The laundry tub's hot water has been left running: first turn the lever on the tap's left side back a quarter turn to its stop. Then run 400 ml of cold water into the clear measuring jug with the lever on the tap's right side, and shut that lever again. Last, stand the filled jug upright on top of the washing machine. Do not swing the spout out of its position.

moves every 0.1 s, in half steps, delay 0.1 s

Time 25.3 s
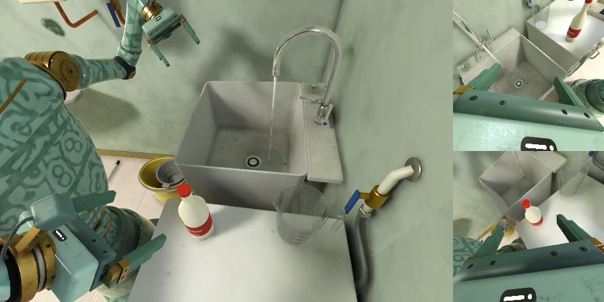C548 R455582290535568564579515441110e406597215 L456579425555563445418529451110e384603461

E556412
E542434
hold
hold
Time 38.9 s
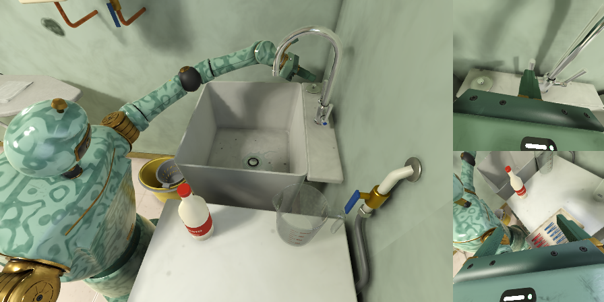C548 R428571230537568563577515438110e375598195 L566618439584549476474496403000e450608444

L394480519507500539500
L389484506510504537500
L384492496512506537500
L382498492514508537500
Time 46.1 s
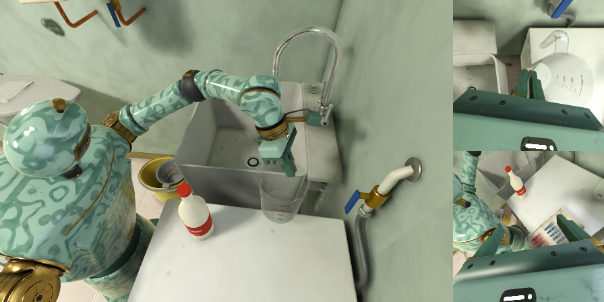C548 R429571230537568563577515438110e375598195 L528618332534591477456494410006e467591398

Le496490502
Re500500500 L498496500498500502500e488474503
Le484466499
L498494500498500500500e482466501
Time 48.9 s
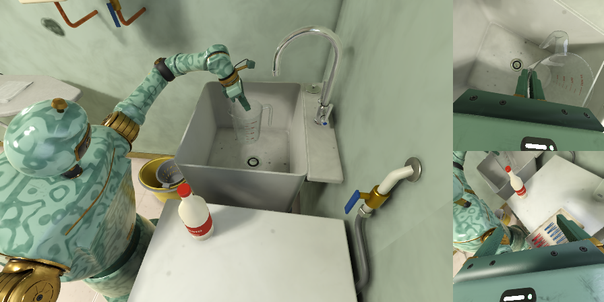C548 R429571230537568563577515438110e375598195 L508640425541591496506493400006e425611461

L532592564500490500500
L534594554500492500500
L535598541
L538602527498496500500
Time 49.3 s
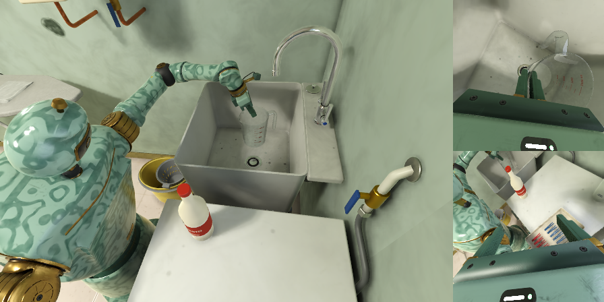C548 R429571230537568563577515438110e375598195 L516663437541591498512493401006e425616462

L541604515
L542604507e537514483
L536598502
L530588502
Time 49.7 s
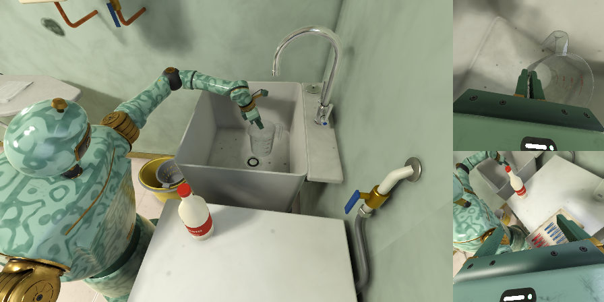C548 R429571230537568563577515438110e375598195 L525685438541591498513492401006e432620458

L520566501500502500500
L512544499
L508532499
L504530498
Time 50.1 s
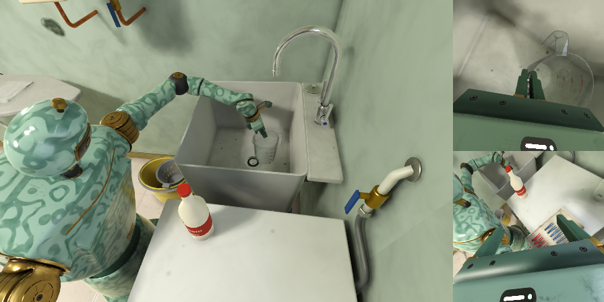C548 R429571230537568563577515438110e375598195 L527694438541591499513493401006e437624456

L502530498
L502528498
L500526500
L498524500
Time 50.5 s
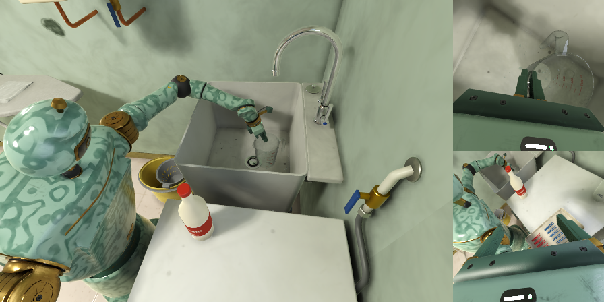C548 R429571230537568563577515438110e375598195 L528702438541591498513493401006e439626454

L498514500
hold
hold
hold
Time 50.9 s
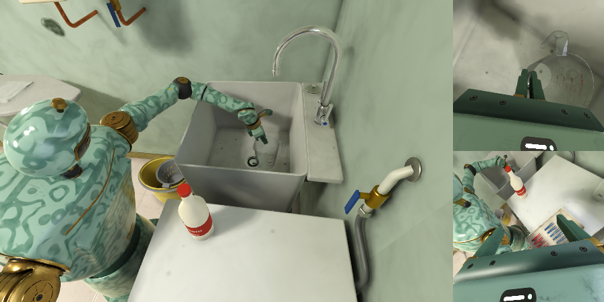C548 R429571230537568563577515438110e375598195 L528703438541591498513493401006e439627454

hold
hold
L498494498
hold
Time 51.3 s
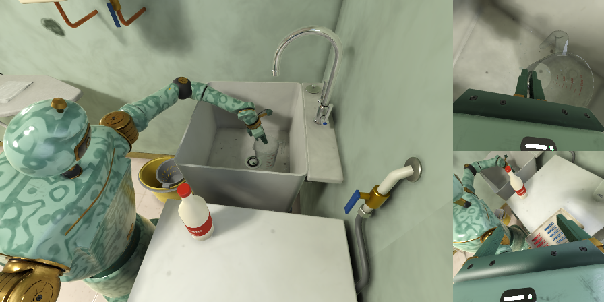C548 R429571230537568563577515438110e375598195 L528703438541591498513493401006e439627454

hold
hold
L500502500
L500506500500500498500
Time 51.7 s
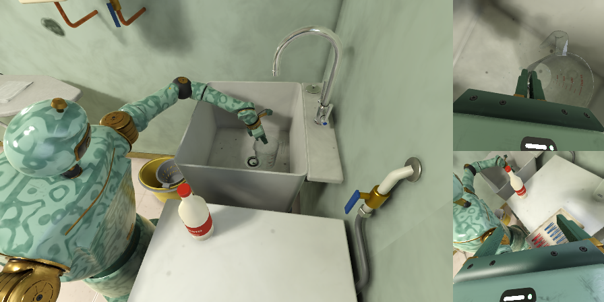C548 R428571230537568563577515438110e375598195 L528704438541591498513492401006e439627454

L498506500
hold
hold
L498506500502500500532
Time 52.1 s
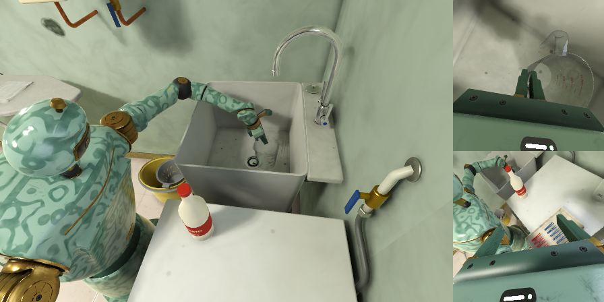C548 R428571230537568563577515438110e375598195 L528704438541591498513492401006e439628454

hold
hold
L500500500500500500500
hold
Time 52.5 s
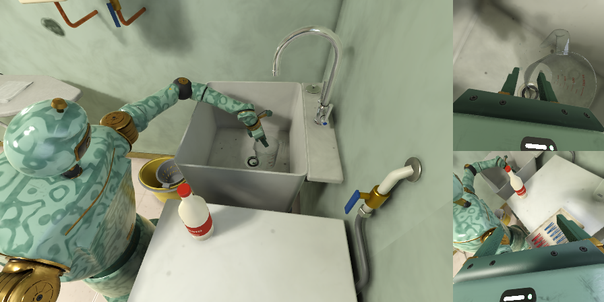C548 R428571230537568563577515438110e375598195 L528704438541591499513493401038e440628454

hold
L494490500
L486472499
L478444497
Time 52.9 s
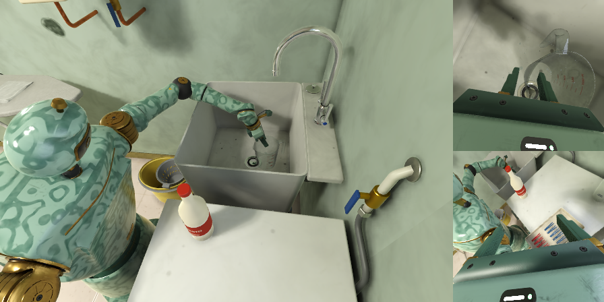C548 R429571230537568563577515438110e375598195 L526701438541591499513493401038e438627455

L473420488500502498500
L472406476502504496500
L475402460502506494500
L482406447504508494500e483470509
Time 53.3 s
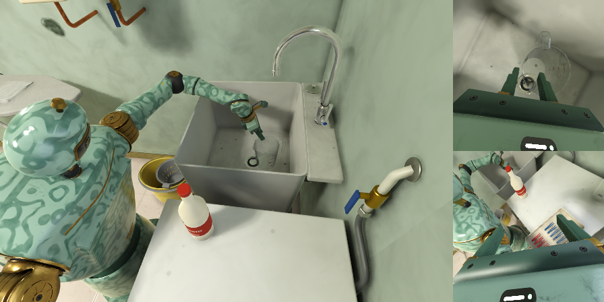C548 R428571230537568563577515438110e375598195 L521684433544590499510494401038e431622459

L488410437505510492500
L491412429505510490500
L491412427505510490500
L493412429505510490500
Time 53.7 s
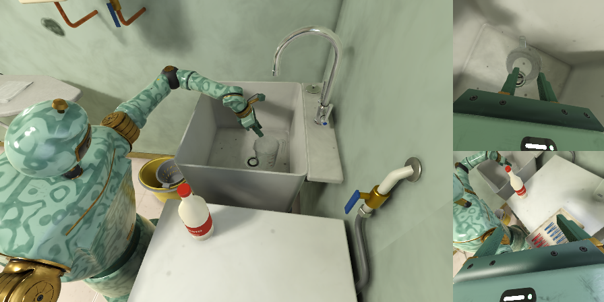C548 R428571230537568563577515438110e375598195 L519664418550586499502498400038e431617459

L495412429505510490500
L503410434505510488500
L512408437505508486500e530458476
L530406446503506484494
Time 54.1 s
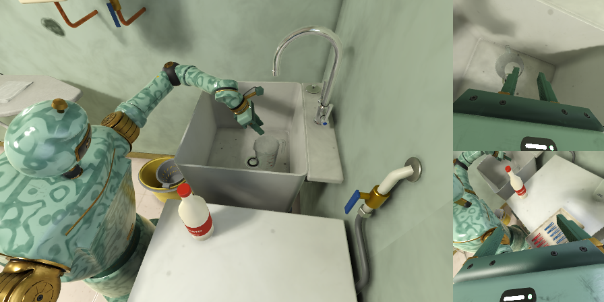C548 R429571230537568563577515438110e375598195 L519648406557582499496501400038e435610456

L547408457501504480500
L564414470500502476500
L577420483498498474494
L585424492496496474500
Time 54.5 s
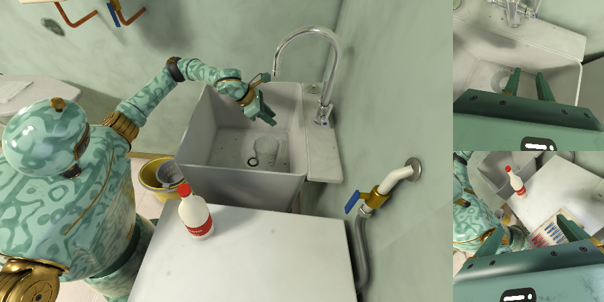C548 R429571230537568563577515438110e375598195 L532629399569572499495502400026e443604449

L592432496496496476494
L598442499497498480500
L598452501497498484494
L588466502499498488500
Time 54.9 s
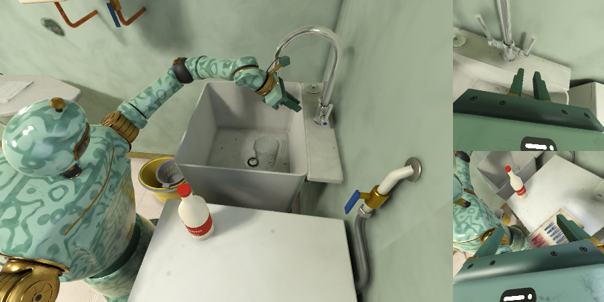C548 R429571230537568563577515438110e375598195 L554616398579562498498500400014e452602440

L568480503500498494495
L542490501
L518496501500500498497
hold
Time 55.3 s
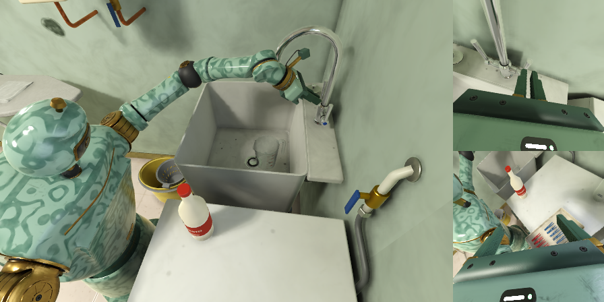C548 R429571230537568563577515438110e375598195 L562614398580561498498500400001e457601432

L500498504500500498497
hold
L510498501
L530498500
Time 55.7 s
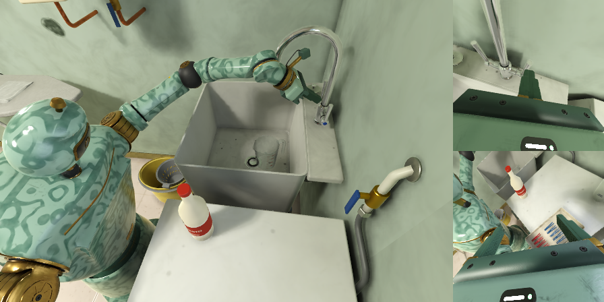C548 R428571230537568563577515438110e375598195 L563614398580560498498500400000e458601432

L552498500500498502500
L568498499
L566502499
L552508498500500500500
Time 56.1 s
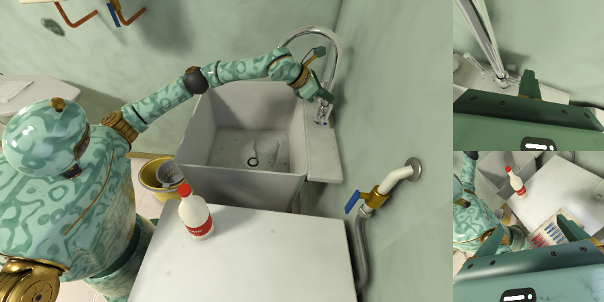C548 R429571230537568563577515438110e375598195 L577615398579561498499499400000e465601418

L532518500
L518528499502498500500
L498526502
L474514504500500500500
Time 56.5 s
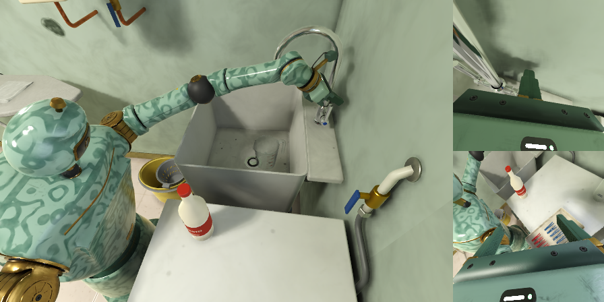C548 R429571230537568563577515438110e375598195 L580620397579562499499500400000e468604412

L455504511
L443508512
L439516512e465498572
L439524510
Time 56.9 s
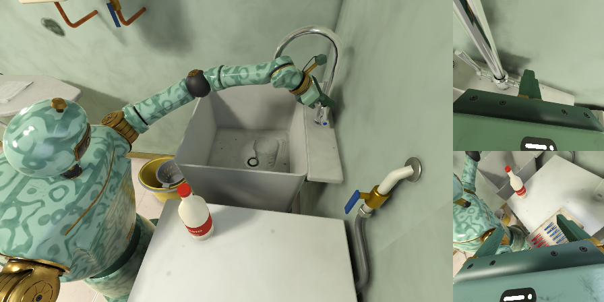C548 R429571230537568563577515438110e375598195 L572621399580560499499500400000e462604426

L443528510
L447528510
L445514510500500504500
L439488506500500500500
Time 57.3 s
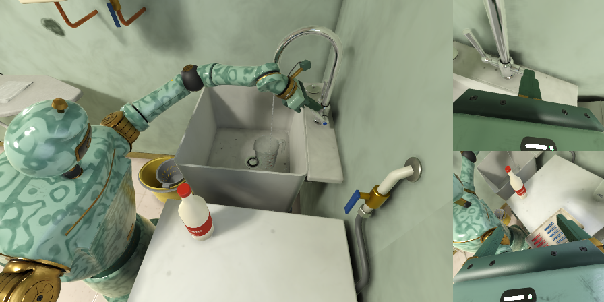C548 R429571230537568563577515438110e375598195 L563625401580560499499500400000e456606436

L434488504500500496500
L434518500499500492500
L458546499499500490500
L490556497501500492500
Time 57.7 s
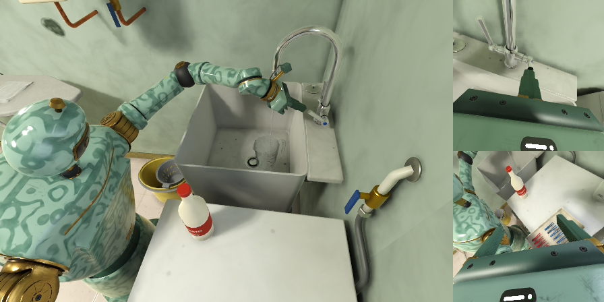C548 R428571230537568563577515438110e375598195 L552628401584555499499500400000e449609445

L514544497500502496500
L526528498500502498500
L524516502
L512508501
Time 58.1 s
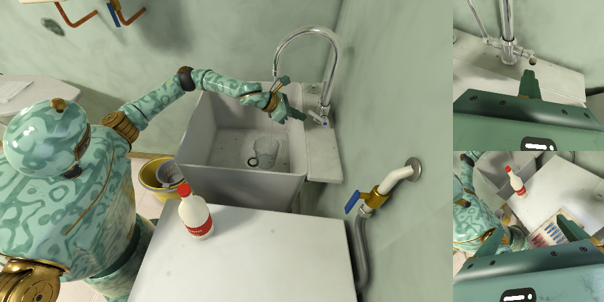C548 R429571230537568563577515438110e375598195 L556635401585553499499500400000e451612444

hold
hold
hold
hold
